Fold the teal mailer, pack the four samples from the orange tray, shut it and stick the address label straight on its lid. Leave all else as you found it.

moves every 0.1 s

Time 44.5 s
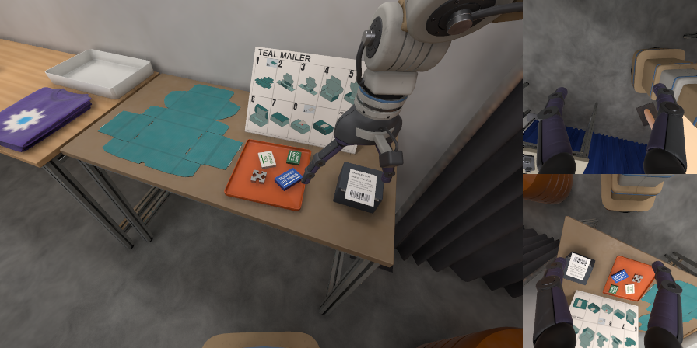C549 R539588319500600500400500498126t500426646i500574647e584501291 L366599290500600500600500502126t500575646i500426647e413498286 E499549

R501499499 L501498499
B501502499
B502507498
B504513495
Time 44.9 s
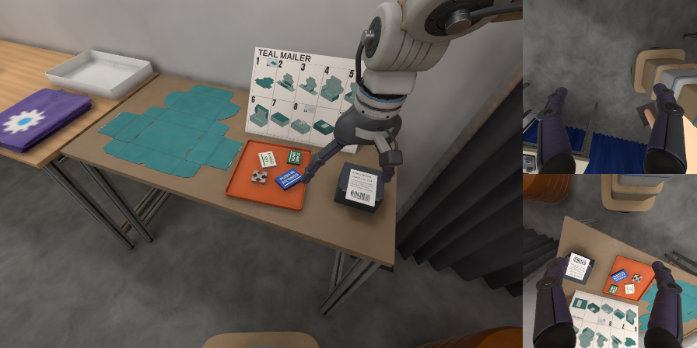C549 R539588319500600500400500498126t500426646i500574647e583501291 L366599290500600500600500502126t500575646i500426647e413498286 E499549

B506520492
L499500499 B509527490
B511534488
B513539485
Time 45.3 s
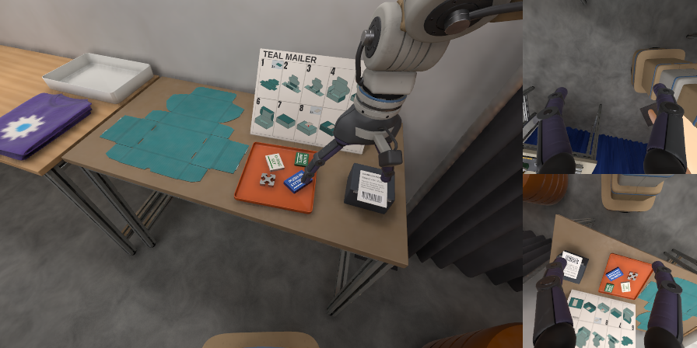C549 R539588320500600500400500498126t500426646i500574647e585501291 L366599291500600500600500502126t500575646i500426647e415498285 E499549

B515545483
B518551481
B519556479
B520559478
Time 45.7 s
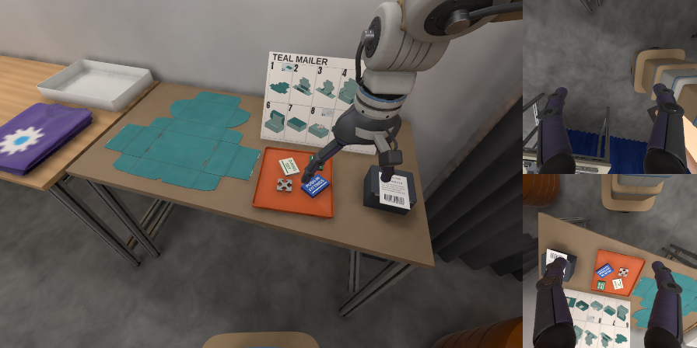C549 R539588320500600500400500498126t500426646i500574647e586501291 L366599291500600500600500502126t500575646i500426647e416498284 E499549

B521562477
B523566475
B523569474
B524570474
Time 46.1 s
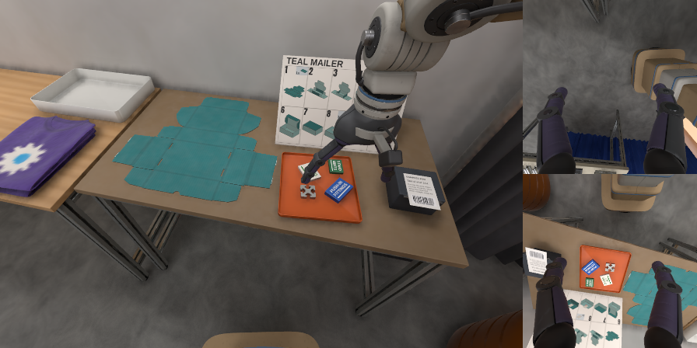C549 R539588320500600500400500498126t500426646i500574647e587501291 L366599290500600500600500502126t500575646i500426647e416498284 E499549

B525571474
B524570474
B524571473
B523568474
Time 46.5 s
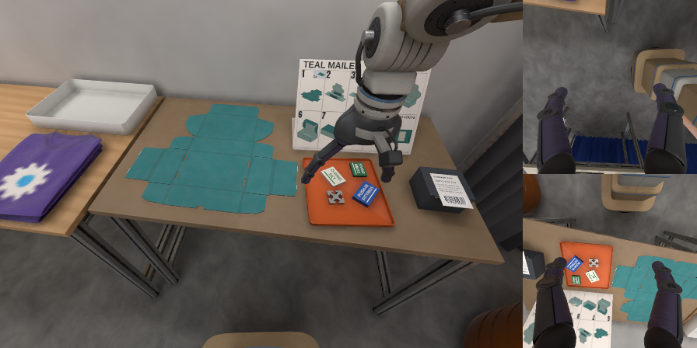C549 R539588319500600500400500498126t500426646i500574647e587501291 L366599290500600500600500502126t500575646i500426647e417498284 E499549

B523566475
B522564476
B521562477
B519557479
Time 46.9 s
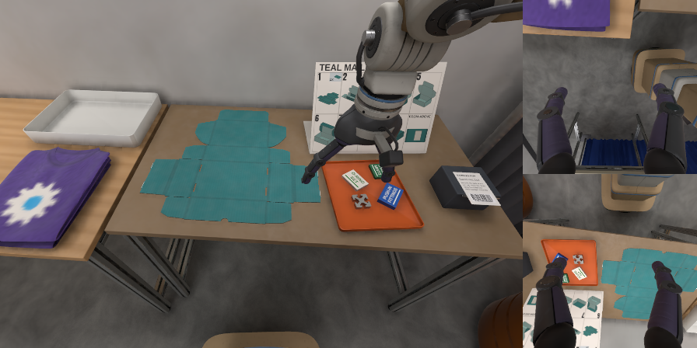C549 R539588319500600500400500498126t500426646i500574647e587501291 L366599290500600500600500502126t500575646i500426647e417498284 E499549

B518553480
B516547482
R503499498 B514543484
B513538486
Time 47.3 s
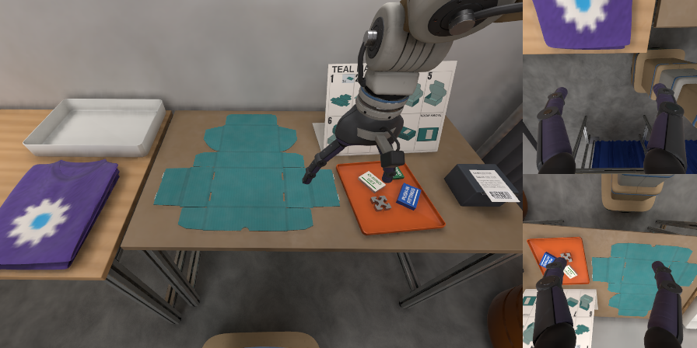C549 R540588319500600500400500498126t500426646i500574647e586501291 L367599290500600500600500502126t500575646i500426647e416498285 E499549

B511531489
B508525491
B505518493
B503511496
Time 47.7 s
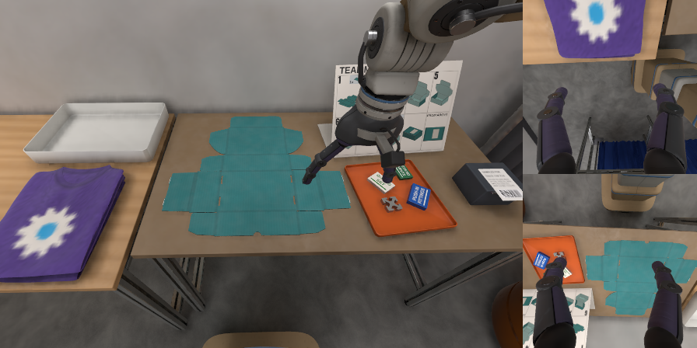C549 R540588319500600500400500498126t500426646i500574647e586501291 L367599290500600500600500502126t500575646i500426647e415498285 E499549

hold
hold
hold
R500502499e499509505 L500502499e501510506
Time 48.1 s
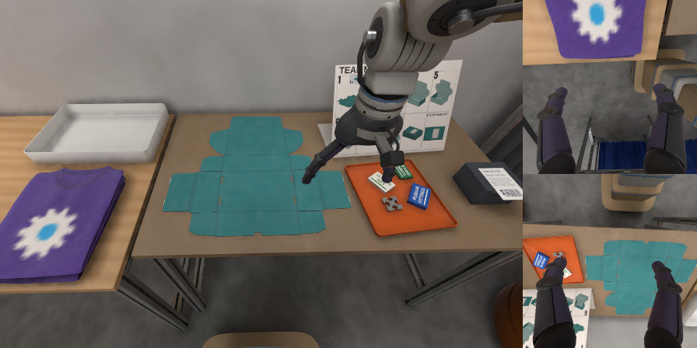C549 R539588319500600500400500498126t500426646i500574647e584501291 L366599290500600500600500502126t500575646i500426647e413498286 E499549

R499508499e502525510 L500509499e505527514
R500517499e504539512 L500517499e507541518
R502524499e504545512 L501522499e505548517
R502527498e502544511 L502525499e503549516
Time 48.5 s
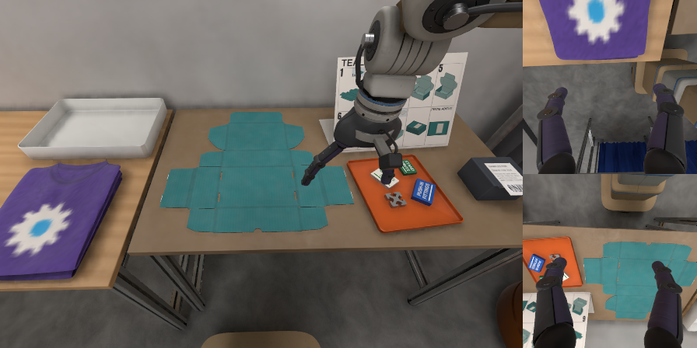C549 R539589319500600500400500498126t500426646i500574647e586507295 L366600290500600499600500502126t500575646i500426647e416506292 E499549

R501523498e500533507 L501522499e502543512
R500519498e499524503 L501519498e501539509
R500515498e498519500 L501515498e501537508
R501509499e498513499 L501509499e501531507
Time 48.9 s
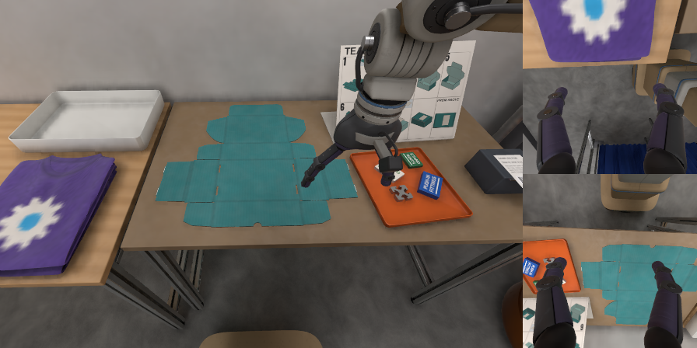C549 R539589318500600500400500498126t500426646i500574647e587510296 L366600289500600500600500502126t500575646i500426647e417514296 E499549

Le500517504
R501498499
hold
hold
hold
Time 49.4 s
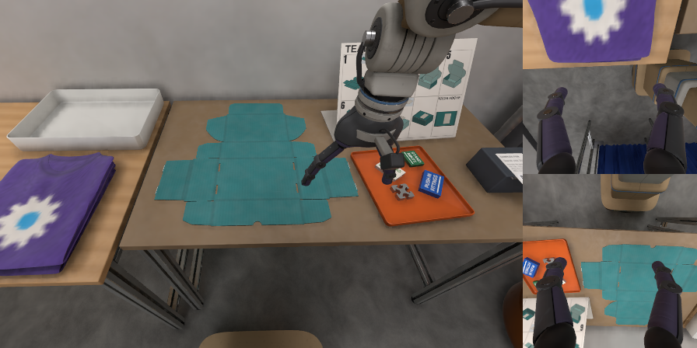C549 R539588318500600500400500498126t500426646i500574647e586511296 L366599289500600500600500502126t500575646i500426647e417518297 E499549

hold
L500499497500499500500
L499499496499497501500
L498499495498494502500
L498500493497493502500
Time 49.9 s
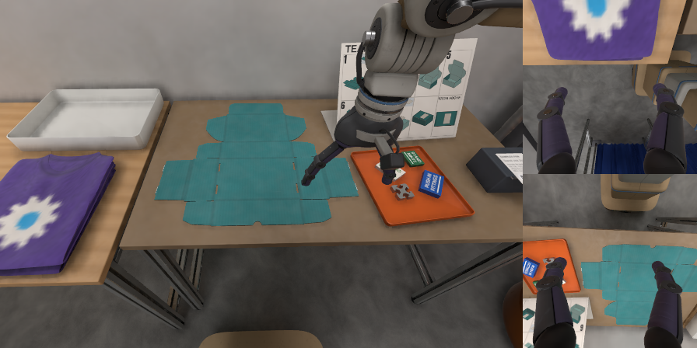C549 R539588318500600500400500498126t500426646i500574647e586511296 L366600289500600499600500505126t500575646i500426647e417518297 E499549

L497500491497491502500e501509503
L496500490496489503500e502512504
L495500489495487504500e503512504
L494500488495485505500e504511504
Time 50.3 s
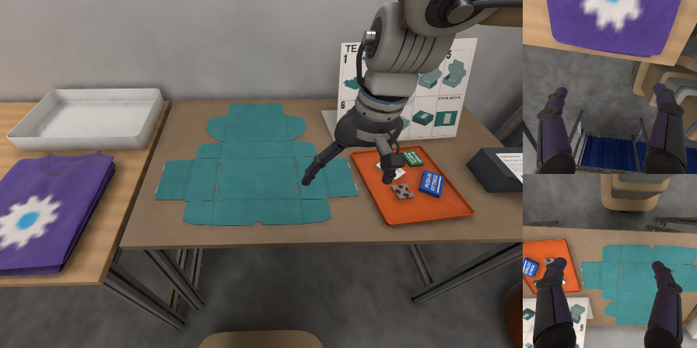C549 R539588318500600500400500498126t500426646i500574647e586510296 L364600285496600493598505519126t500575646i500426647e417522298 E499549

L493501486494483506500e504512504
L492500485494481507500e503515504
L492499484494479509500e505516504
L491499483494478510500e506518505
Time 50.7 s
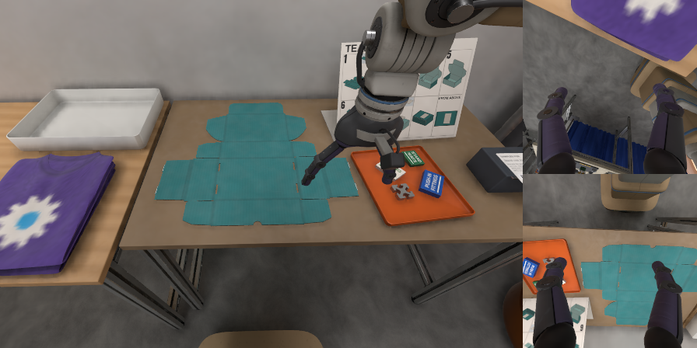C549 R539588318500600500400500498126t500426646i500574647e586510296 L360601279490598482587518546126t500575646i500426647e419527299 E499549

L491498482493477512500e506519503
L490497481493476513500e506521505
L490496481494475515500e506521503
L489495481495475517500e506524502
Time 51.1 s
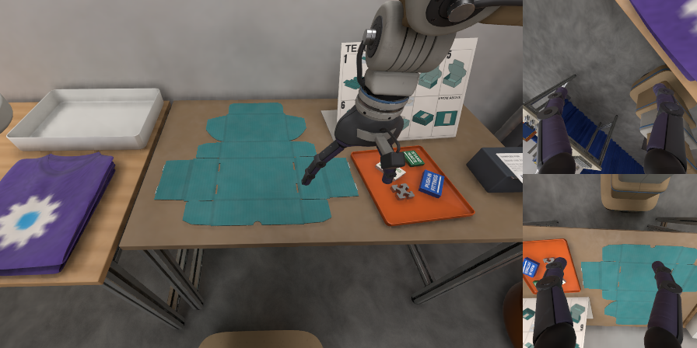C549 R539588318500600500400500498126t500426646i500574647e586510296 L355600271481593467561537570126t500575646i500426647e420535301 E499549

L490494481495474519500e507525502
L490492482496473521500e507524501
L490492482497472523500e508527499
L489489482497473526500e507527499
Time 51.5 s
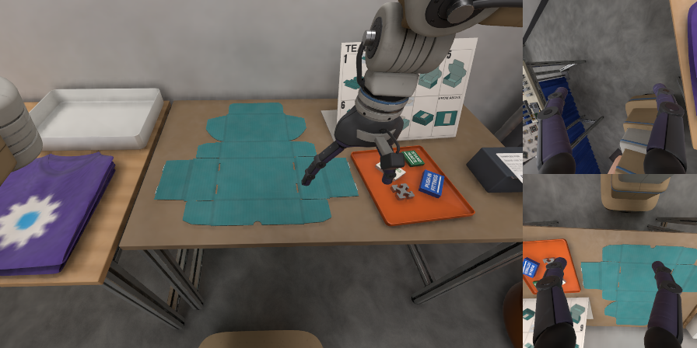C549 R539588318500600500400500498126t500426646i500574647e586510296 L350597263470583452516553583126t500575646i500426647e423546301 E499549

L489488484498474528500e508529497
L490488486500474531500e508531496
L491487487502475533500e508531494
L492486489503478534500e509530493
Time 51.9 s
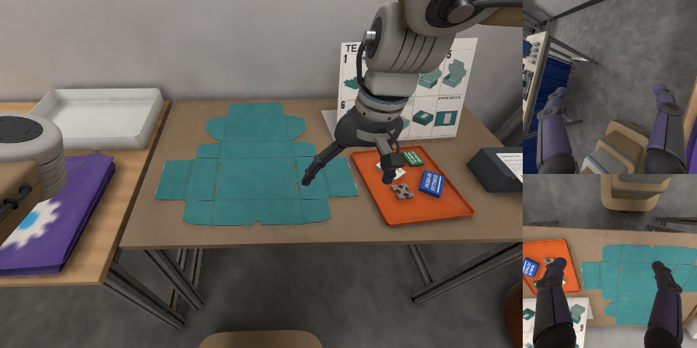C549 R539588318500600500400500498126t500426646i500574647e586510296 L345592257458567439462548579126t500575646i500426647e426558299 E499549

L493485490504479536500e509531491
L494485493506481538500e509532489
L495485496507484539500e509531488
L496485498509487540500e509531486
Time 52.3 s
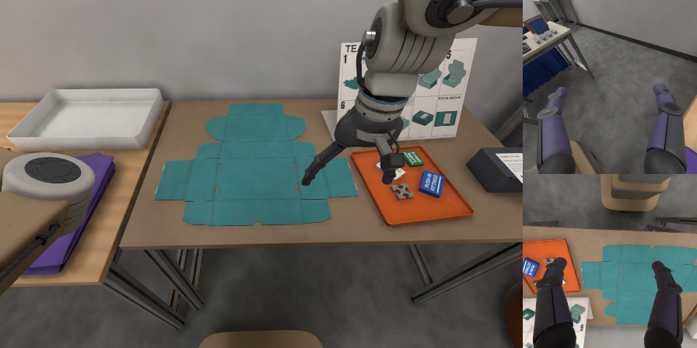C549 R539588318500600500400500498126t500426646i500574647e586511296 L341586254445546430425510565126t500575646i500426647e429571295 E499549

L497486500511489542500e509531484
L498487502513492542500e509530482
L500488505515495543500e510530480
L501487508515500543500e510530476
